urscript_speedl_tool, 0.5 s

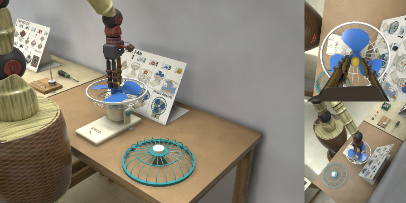R -162 569 1325, 0 100 0, 41 0 91, 41. Camera 779, 0 45 89, 100 0 0

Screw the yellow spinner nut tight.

speedl(in_tool([0.000, 0.000, 0.000, 0.00, 0.00, -1.58]), a=5)
rq_move(222)
